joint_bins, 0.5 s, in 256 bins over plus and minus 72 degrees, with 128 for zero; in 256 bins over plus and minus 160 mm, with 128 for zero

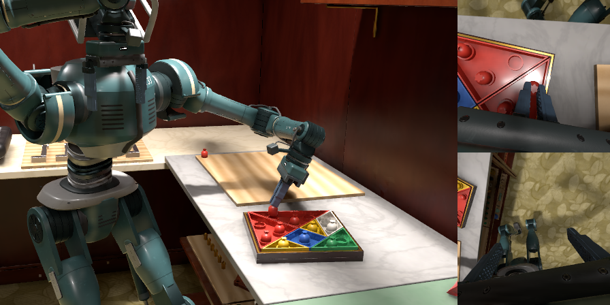R joints 153 46 -118 104 -46 100 -128, 355 -217 399, 0 0 -100, 0 -100 0, 110. L joints 52 54 -52 95 -86 101 -97, 416 261 72, -28 -32 -91, -73 68 -1, 11. Torso joints 366. Base. Camera 1242 -884 600, -63 73 -27, 75 66 3

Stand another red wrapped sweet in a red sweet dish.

128 128 128 128 128 128 128 255 127 127 127 127 127 127 127 1 128 128 128 128
